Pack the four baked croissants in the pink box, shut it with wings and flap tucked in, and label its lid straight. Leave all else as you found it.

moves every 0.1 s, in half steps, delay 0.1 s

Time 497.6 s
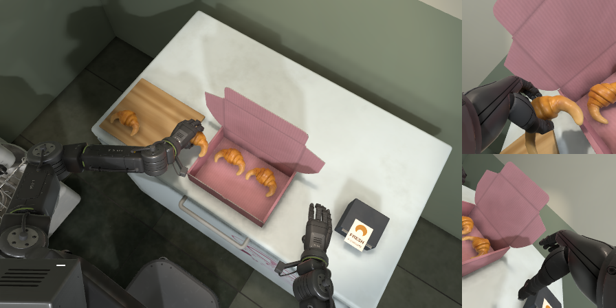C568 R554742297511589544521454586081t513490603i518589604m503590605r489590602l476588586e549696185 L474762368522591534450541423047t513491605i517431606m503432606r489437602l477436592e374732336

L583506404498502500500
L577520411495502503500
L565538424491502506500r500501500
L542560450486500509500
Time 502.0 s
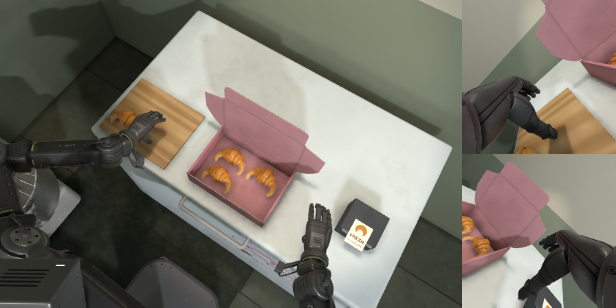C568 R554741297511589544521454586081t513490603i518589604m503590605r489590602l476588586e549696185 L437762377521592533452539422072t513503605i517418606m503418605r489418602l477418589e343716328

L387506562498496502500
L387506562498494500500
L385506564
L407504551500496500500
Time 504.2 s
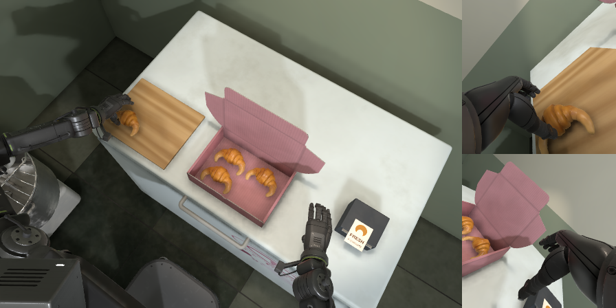C568 R554741297511589544521454587081t513490603i518589604m503590605r489590602l476588586e549696185 L407776399514596523450527418072t513503605i517418606m503418605r489418602l477418589e336709325

L500548500495500505500t500499500i500499500m500501500
L500538498t500498500i501500500
L500524498i500503500m500501500
Lt500498500i500501500
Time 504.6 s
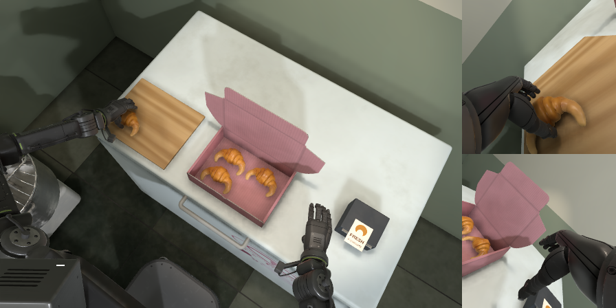C568 R554741297511589544521454586081t513490603i518589604m503590605r489590602l476588586e549696185 L408785399511597519449522417069t513501605i518418606m503419605r489420602l477420590e340713327

Lt499500500
Lt500499500i500499500r500503500l500502501
Lt500498500i500501500r500504500l500503501
Lt500497500i500503500m500505500l500504501
Lt500492500i500509500m500510500r500504500l500503501
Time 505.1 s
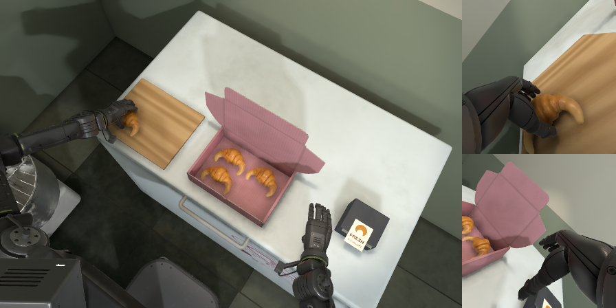C568 R554741297511589544521454586081t513490603i518589604m503590605r489590602l476588586e549696185 L408786399511597519449522417067t513500605i518419606m503420605r489422602l477421590e341714327

Lt500497500i500510500m500505500r500504500l500505501
Lt500497500m500505500r500504500
Lt500497500i500503500r500504500
Li500503500m500503500l500501500
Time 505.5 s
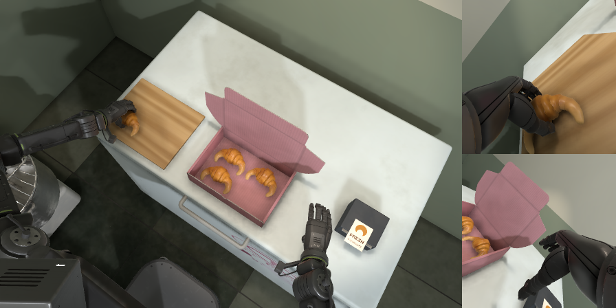C568 R554741297511589544521454586081t513490603i518589604m503590605r489590602l476588586e549696185 L408786399511597519449522417053t513495605i518429606m503428605r489428602l477428592e341714327

hold
Lt500497500
Lt500498500i500500499r500505500l500504500
hold
L500496498t500498500m500502500l500503500
L500482498
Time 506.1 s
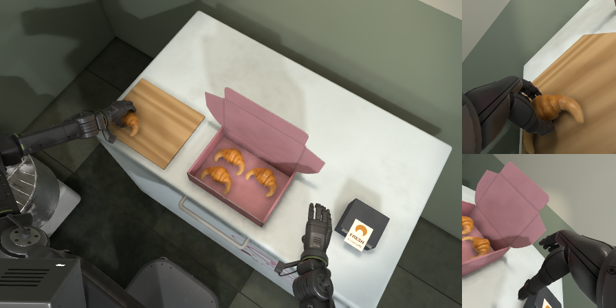C568 R554741297511589544521454586081t513490603i518589604m503590605r489590602l476588586e549696185 L408786399511597519449522417051t513493605i518429605m503430605r489434602l477433592e341714327

L501466496502500498500i500501501r500501500l500501500
L502442489507500494500t500497500
L504422483512500491500i500502500
L507406476520500487500
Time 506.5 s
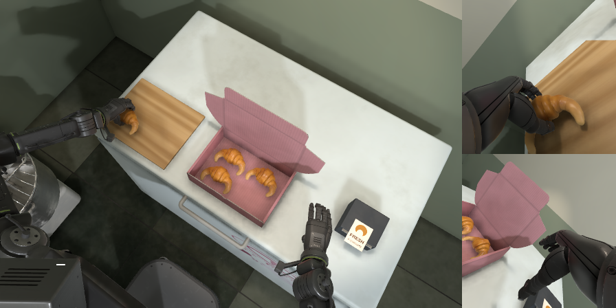C568 R554741297511589544521454586081t513490603i518589604m503590605r489590602l476588586e549696185 L408781399512597520449524417050t513493605i518429606m503431606r489435602l477433592e339711326

L510402473522500487500
L508428480516500490500m500502500r500501500l500501500
L506462489
Li500501500
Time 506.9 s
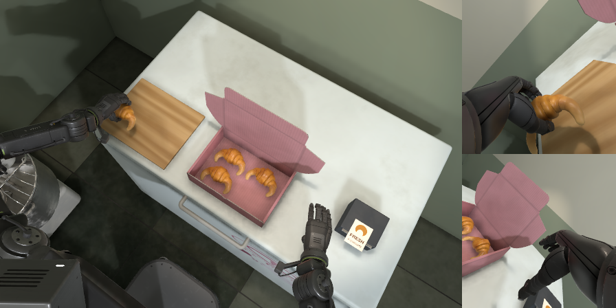C568 R554741297511589544521454586081t513490603i518589604m503590605r489590602l476588586e549696185 L409766396518593531451536421049t513493605i518430605m503431606r489435602l477434592e333705322

hold
Lr500501500l500501500
L505498493t500497500m500502499
L537494473
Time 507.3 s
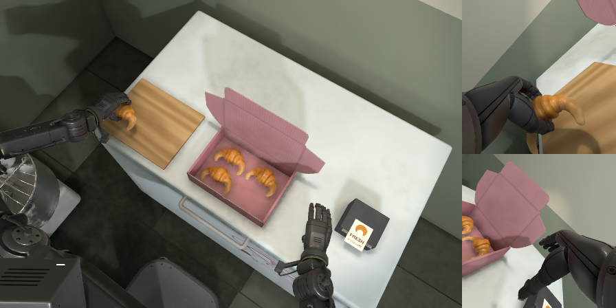C568 R554741297511589544521454587081t513490603i518589604m503590605r489590602l476588586e549696185 L410764396519593532451537421049t513492605i518430605m503432606r489436602l477435592e333704322

L576492453502502500500i500502500
L605492436
L616490429503502497500
L617490427503502497500t500497500e552554530
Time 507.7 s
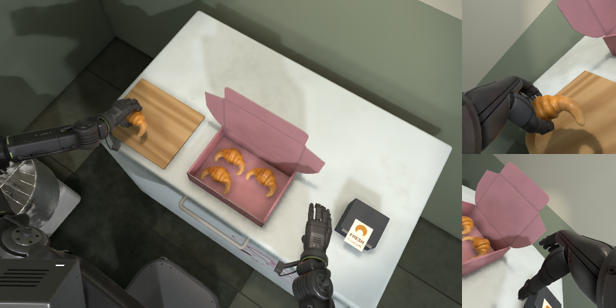C568 R554741297511589544521454586081t513490603i518589604m503590605r489590602l476588586e549696185 L422764388519593532451538422047t513492605i518431605m503432605r489437602l477435592e336708324

L615490428503504497500
L615490428
L615490428502504498500r500501500
L615492428502504498500l500501500
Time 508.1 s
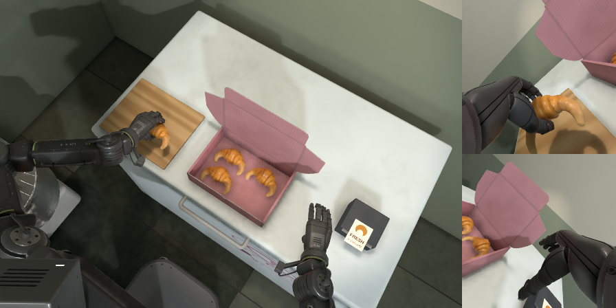C568 R554741297511589544521454586081t513490603i518589604m503590605r489590602l476588586e549696185 L442762376521592534450540423047t513492605i518431605m503432605r489437602l477435592e346718329

L616494429502506498500e597562524
L616496429500508500500e605554522
L616496429500510500500e609548519
L615498428500510500500e613546510
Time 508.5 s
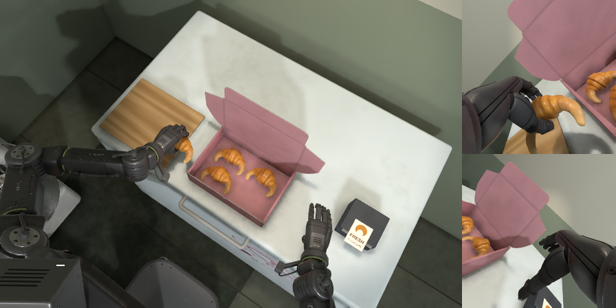C568 R554741297511589544521454586081t513490603i518589604m503590605r489590602l476588586e549696185 L463761364523591533448540425047t513492605i518431605m503433605r489438602l477436592e362729333

L613500426500512500500e613542504
L613500428500512500500e616536497
L613502426498512500500t500498500e617530491
L613500428500510500500e617524484
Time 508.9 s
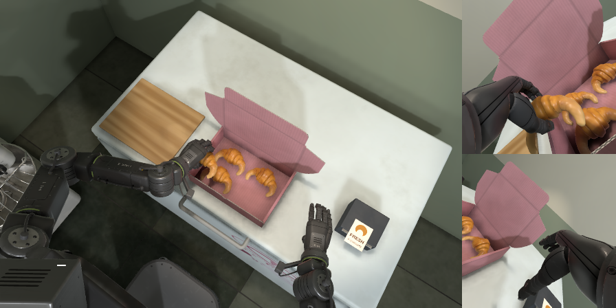C568 R554742297511589544521454586081t513490603i518589604m503590605r489590602l476588586e549696185 L483762352524592532443540428047t513491605i518431605m503433605r489438602l477436592e381737334

L613500428498510500500e616518479
L613500428500512498500e615512475
L611502428500512500500m500501500e612508469
L606514432498510500500e606506462
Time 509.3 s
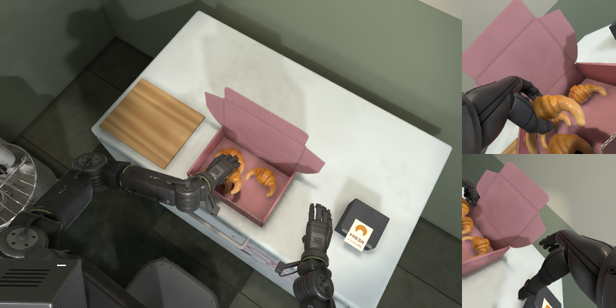C568 R554741297511589544521454586081t513490603i518589604m503590605r489590602l476588586e549696185 L500762341526592530439539431047t513492605i518432605m503433605r489438602l477436592e401740331

L597526440495508503500e597506458
L570552456489502506500e574510457
L540574475484494512500e553514460
L514590491483490514500t500499500e533516464
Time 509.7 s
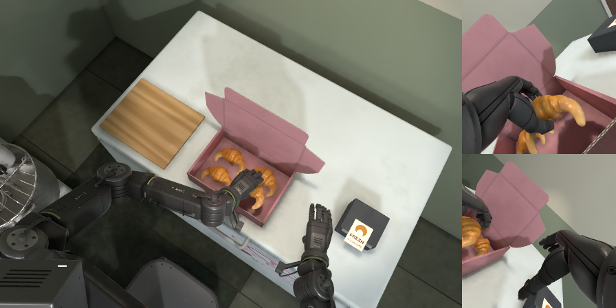C568 R554742297511589544521454586081t513490603i518589604m503590605r489590602l476588586e549696185 L519768329524594525435535433047t513492605i518432605m503433605r489438602l477436592e418741324

L502594500483488516500e526516468
L498582502488492511500
L498566500
L496542501t500501500i500498500m500498500r500496500l500496500
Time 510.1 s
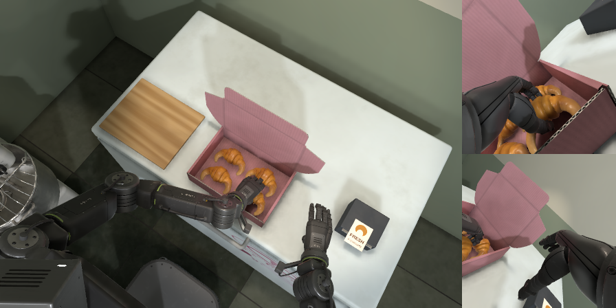C568 R554742297511589544521454586081t513490603i518589604m503590605r489590602l476588586e549696185 L520784329515597518437523426047t513492605i518432605m503433605r489438602l477436592e423744319

L496522499t500505500i500493500m500493500r500489500l500492500
L496508499500500500500t500507500i500491500m500490500r500487500l500486498
Lt500506500i500493500m500492500r500488499l500490498
hold
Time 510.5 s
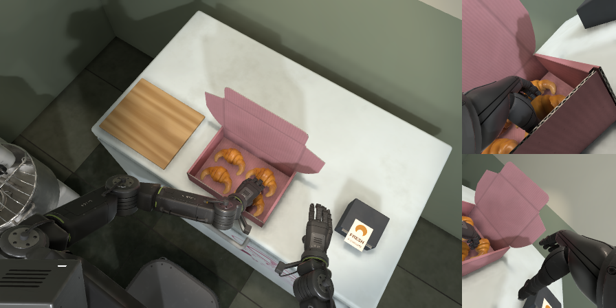C568 R554741297511589544521454586081t513490603i518589604m503590605r489590602l476588586e549696185 L520788329514597517437523426061t513497605i518424605m503424605r489426603l477424591e423746317

hold
Lr500499500
hold
hold
L496498501
L496496501
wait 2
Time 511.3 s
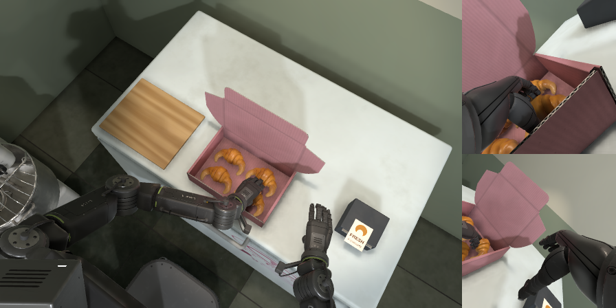C568 R554741297511589544521454586081t513490603i518589604m503590605r489590602l476588586e549696185 L520788329514597517437522426065t513500605i518422605m503422605r489421602l477422590e423746317

hold
L496462499505504495500
L496424499512508489500
L494394499515510484500e483478534
R493494504 L488392503517510484500t500503500i500496500m500496500r500497500l500498499e480474537
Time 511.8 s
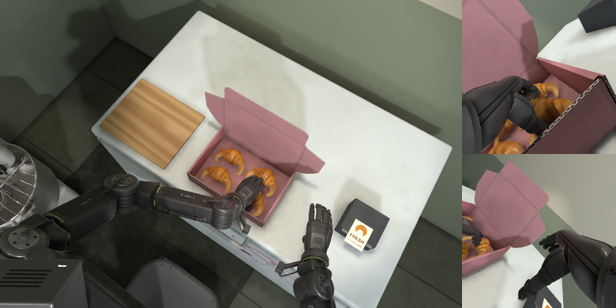C568 R554742297511589544521454586081t513490603i518589604m503590605r489590602l476588586e549696185 L520782329517597520436526428065t513500605i518422605m503422605r489421602l477422590e422745318

R478480529507506496500 L470398513513504483500t500509499i500491500m500491500r500491500l500494497e466478540
R458460558517512492500 L446414526508498482500e447486538
R442448580523518491500 L419436542502490483500m500495500
R436440590526520488500 L401458553499486484500i500499500l500498500
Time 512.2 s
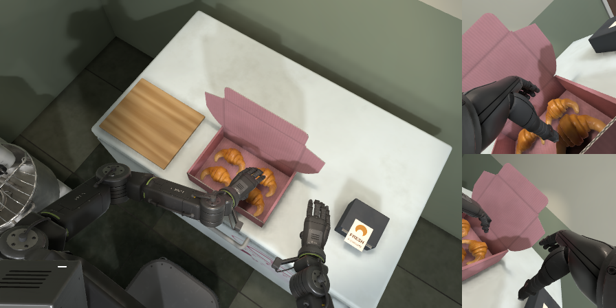C568 R553740300512588546522453585081t513490603i518589604m503590605r489590602l476588586e550696188 L518767330526593526436537433078t513506604i518415605m503416605r489415602l477418588e416741325

R436440592526520488500e520508608 L390472557495482485500
R436440590526518488500e512506620 L388478558494480483500
R437440588526518488500e504504628 L388478559495480485500l500499499
R437440588526518488500e496508630 L388478559495480485500
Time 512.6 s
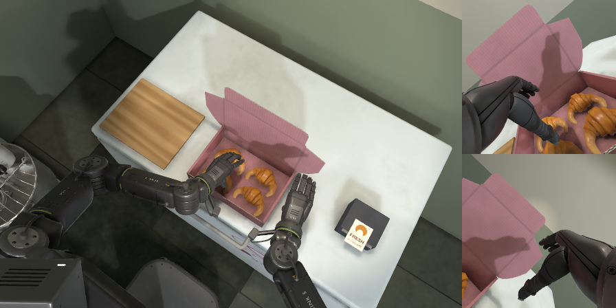C568 R542729317525578557528438573081t513490603i518589604m503590605r489590602l476588586e553697206 L499758340534590528447543426081t513509604i518412605m503413605r489412602l477415587e399742330

R438440589526518488500e487506634 L388478559493480485500
R436442590526518488500e475508637 L388478559493480485500l500501501e391474506
R436444590526520488500e465508637 L388478559493480485500l500501501e390468502
R438446583525518490500e458506626 L396478556495482485500e397464498
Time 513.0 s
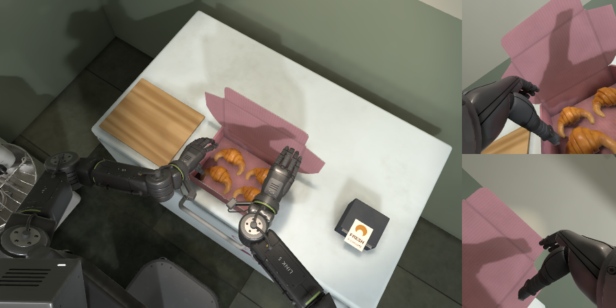C568 R532719333536567565531426560081t513490603i518589604m503590605r489590602l476588586e552698228 L481754351539588528460544419081t513509604i518413605m503413605r489412602l476414587e380740332

R457462557517512492500 L426486537497486488500l500499499
R477478528509506496500 L463492516
L490496502
hold
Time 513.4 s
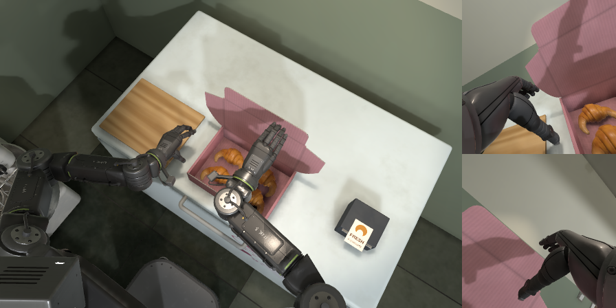C568 R524711345545558568531419549081t513490603i518589604m503590605r489590602l476588586e546699245 L467752359543585530471544415081t513509604i518413605m503413605r489412602l477416588e366735332

hold
hold
hold
L500500498
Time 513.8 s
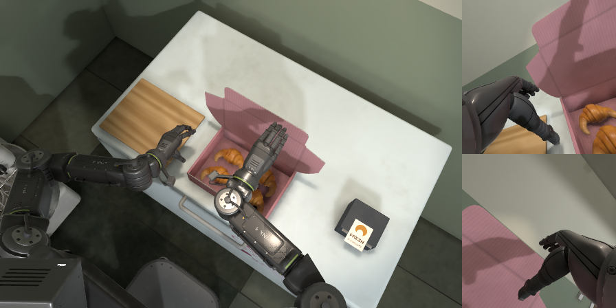C568 R525711345545558568532418548081t513490603i518589604m503590605r489590602l476588586e546699245 L467752358543585530471545415081t513509604i518413605m503413605r489412602l477416588e366735331

hold
hold
hold
hold
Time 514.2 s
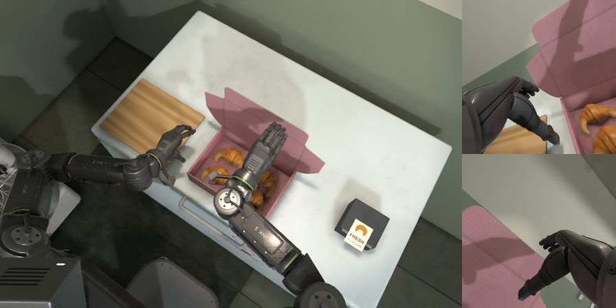C568 R524711345545558568532418548081t513490603i518589604m503590605r489590602l476588586e546699245 L467752358543585530471545415081t513509604i518413605m503413605r489412602l477416588e366735331

hold
R515500521 L500496508494496489500
R533504546 L500490518489490478500
R542510562502500500500e486502528 L502488528485486470500
R542518562503500497500 L503486530484486467500
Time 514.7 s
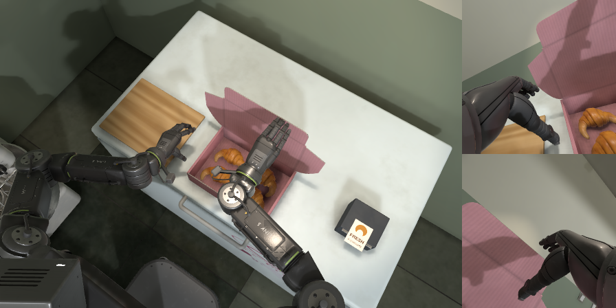C568 R528712350545558568532418548081t513490603i518589604m503590605r489590602l476588586e546699246 L467751360548583528477543413081t513509604i518413605m503413605r489412602l477416588e365736331

R534528550505500497500 L503486532484486467500
R526536533511500494500 L501486531484486467500
R508532508520500487500 L502486528484484467500
R497524488529500481500 L502486528484484467500e502510491
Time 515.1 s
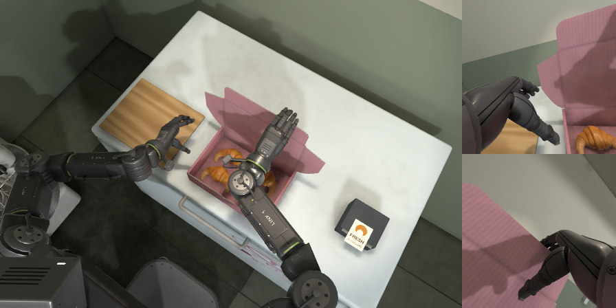C568 R533716358546554570530416545081t513490603i518589604m503590605r489590602l476588586e543702250 L468749366561575525492537407081t513509604i518413605m503413605r489412602l477416588e365737330

R490518482536500476500e491554498 L502486528484484467500e505510493
R487516480536500476500e487564497 L503488530484486467500
R487520478527500482500i500497501e488564492 L504490528484486467500
R484524475513500493500i500495502e492558483 L505488530484484467500
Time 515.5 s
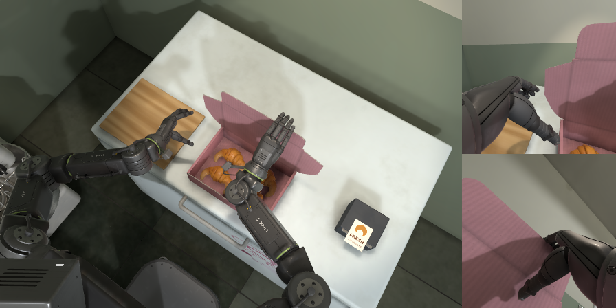C568 R532718356552533579518406527081t513490603i518593603m503590605r489590602l476588586e542710250 L469746371573564524507528404081t513509604i518413605m503413605r489412602l477416588e365739328

R481528469498500502500i500493503e497550476 L505488530484484467500
R478534464488500509500i500491504e499548469 L505488530484484467500
R478542464482500510500i500488505e499546467 L505488532486486466500
R480550465480500513500i500485506l500497502e497546468 L505490534485486469500
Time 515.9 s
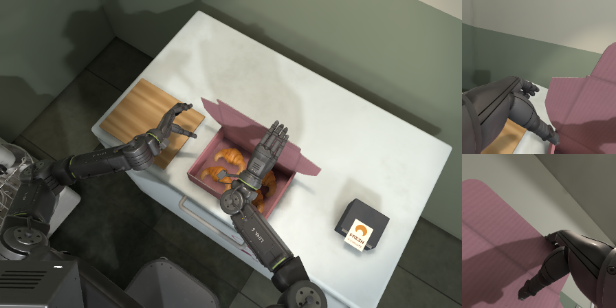C568 R528721350552533579518405527081t513490603i518599600m503590605r489591602l476591584e541718246 L470744376582551526521516403081t513509604i518413605m503413605r489412602l477416588e367742326

R483556469478500513500i500482507l500496503e494548471 L507492533484486467500
R483552471480500513500i500484506e492546471 L506492529485486469500
R483548471480500513500i500488503l500499500e488546474 L502492518491488477500
R484550475480500513500i500493502l500501499e485544477
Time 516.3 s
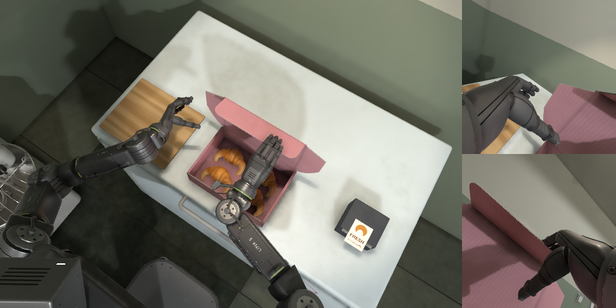C568 R525730345549545574525411538081t513489603i518584606m503590605r489590602l477587586e541726241 L471742382588537529530502405081t513509604i518413605m503413605r489412602l477416588e370746324

R493554485482500512500i500498501e482544483
R500558500484500510500i500499500e479540490
R509558512487500507500i499499500e479534498 L502500500
R513550513493500506500i499499500
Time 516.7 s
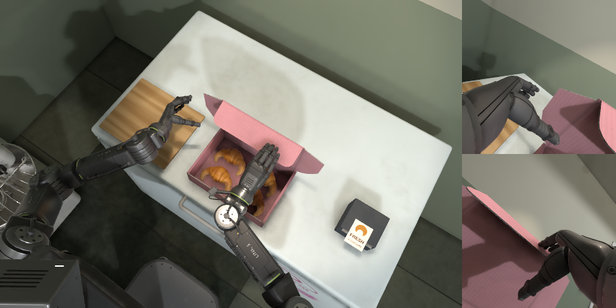C568 R523739343546555570530416546081t513489603i518584606m503590605r489590602l477588585e538733238 L471741383589534530532500405081t513509604i518413605m503413605r489412602l477416588e371747324

R502536479500502510500i500499500
R489520439506502517500i500501500
R481508404507504523500i500502499e497540421
R487502394510504526500i500503499e488548406
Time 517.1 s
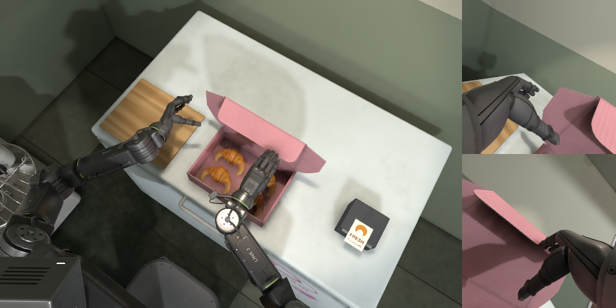C568 R524744341543557570535418546081t513489603i517584606m503590605r489590602l477588585e536738234 L471741383589535530532500405081t513509604i518413605m503413605r489412602l477416588e371747324

R503498411513504532500i500505498e482546410
R520498434516506535500e485532423
R539498455517506539500e494514438
R550498465517506541500
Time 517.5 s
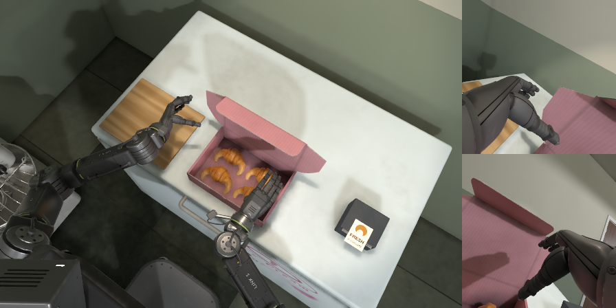C568 R524745325533560573552424538081t513489603i517585605m503590605r489590602l477588585e534745219 L471741383589535530532500405081t513509604i518413605m503413605r489412602l477416588e371747324

R557496469517506541500
R559496469517506541500
R557496471517506541500
R558496473517506541500
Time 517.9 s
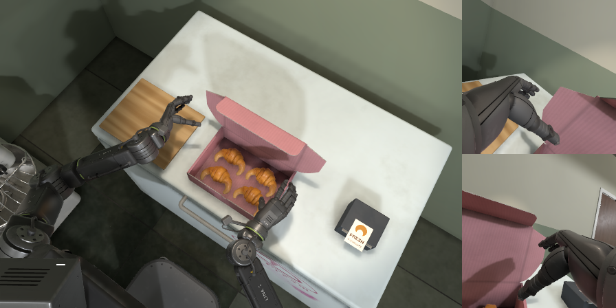C568 R533744320521559578571436529081t513489603i517585605m503590605r489590602l477588585e535744210 L471741383589535530532500405081t513509604i518413605m503413605r489412602l477416588e371747324

R555498480517508541500e514480468
R554498484517508541500e510482473
R551496491517506541500e508484482
R553494497517506541500e505490487
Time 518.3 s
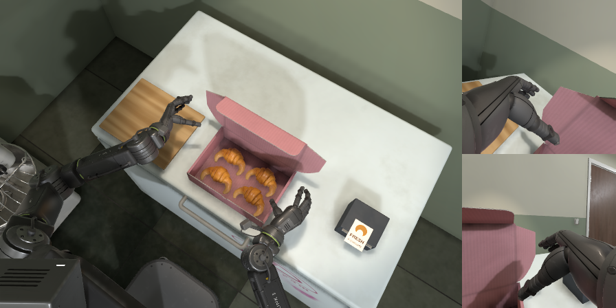C568 R542744317510554584586453520081t513489603i517585605m503590605r489590602l477588585e538741203 L471741383589535530532500405081t513509604i518413605m503413605r489412602l477416588e371747324

R552494503517506541500e505494497
R552492511517506541500e504498507
R547492520517506541500e504500518
R545490527517506539500e502502526
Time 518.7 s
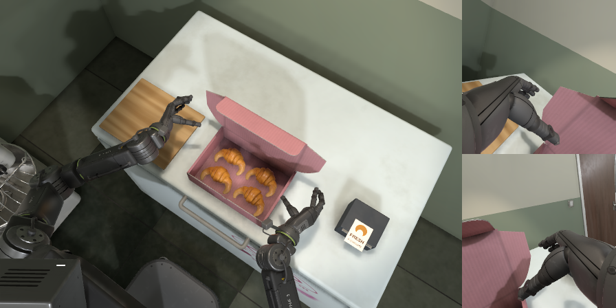C568 R550743318501547588595472514081t513489603i517585605m503590605r489590602l477588585e539739202 L471741383589535530532500405081t513509604i518413605m503413605r489412602l477416588e371747324

R544492531517506539500e501504533
R541490530516506537500e499504533
R529494520512506528500e499504525
hold
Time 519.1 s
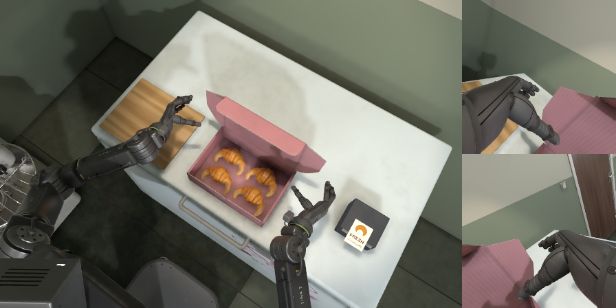C568 R558741324493536593600496509081t513489603i517585605m503590605r489590602l477588585e539740206 L471741383589535530532500405081t513509604i518413605m503413605r489412602l477416588e371747324

R502498502
hold
hold
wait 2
R501498524 L521498512
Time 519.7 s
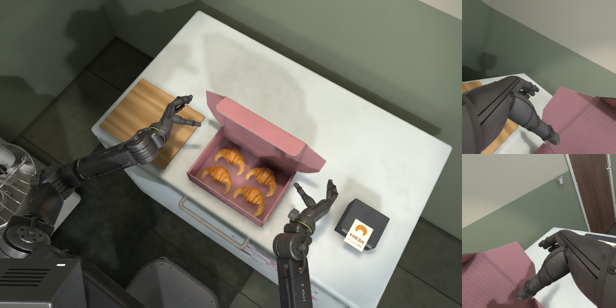C568 R560741325493534594600500508081t513489603i517585605m503590605r489590602l477588585e539740208 L471741383589535530532500405081t513509604i518413605m503413605r489412602l477416588e371747324

R505498552 L544498525
R506498572 L565498535
R502500575 L568500532
R487498560 L560500513e564496511
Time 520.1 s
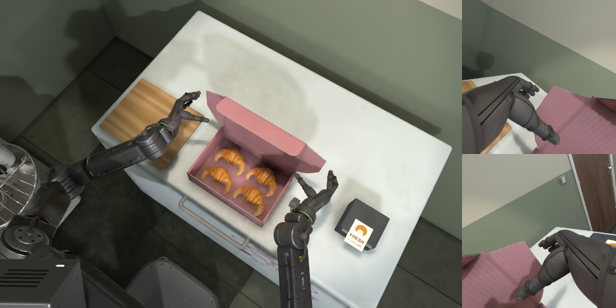C568 R561741333493534594600500508081t513489603i517585605m503590605r489590602l477588585e538741215 L479741387589535530532500405081t513509604i518413605m503413605r489412602l477416588e378748325

R472496541 L547498490
R460496513 L528496469
R456498493e493508504 L511496457
R453498482i501502499 L503496450
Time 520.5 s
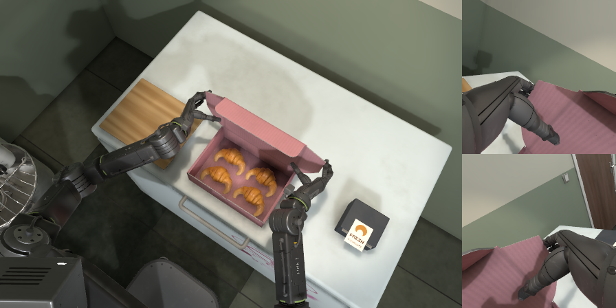C568 R558741340493534594600500507081t513489603i517588605m503590605r489590602l477588585e535743224 L486742387589535531532500405081t513509604i518410604m503413605r489412602l477416588e387748326

R450500478 L501498447i501507503
R446500479i502493503 L502498442i502512505
R443500482500496500500i503488505 L505500439i502516506
R436500488500492500500i503484507 L512500436500508500500i502520508r501504502e500510490
